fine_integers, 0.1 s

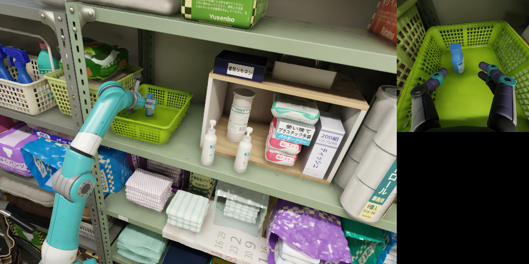R 363 -362 1474, 65 -62 -45, -70 -72 -2, 53, tips 0 -34 122, 10 33 123, -10 33 123. Camera -474 -115 1890, 74 -43 -52, -45 -89 10
36274,-36192,147445,22116,-9129,13747,5330,0,-3433,12199,967,3337,12310,-967,3336,12303

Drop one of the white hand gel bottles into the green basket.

31702,-35451,149550,21461,-9555,13541,5337,0,-3397,12197,967,3300,12304,-967,3315,12305
